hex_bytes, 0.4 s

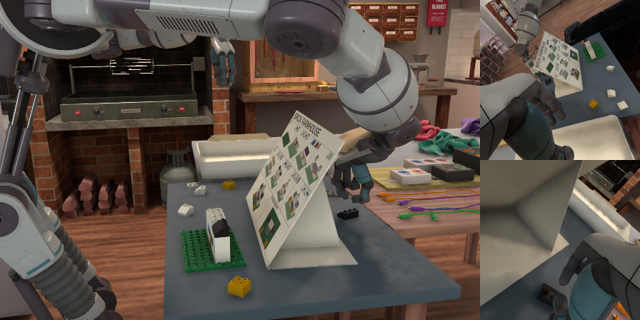R 285 397 1053, 1 100 1, -45 0 89, 8, tips 24 36 132, 27 74 134, 9 54 88. L -64 118 1541, 0 100 0, -43 0 90, 46, tips 21 -25 153, 33 -91 155, 9 -91 154. Base. Camera 1224, 0 26 97, 100 2 0

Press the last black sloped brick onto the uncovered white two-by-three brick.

7F87FD62F800800800F857FB82380E7F68258168008008418008008008008008009CD800800800800800800800800800800800800
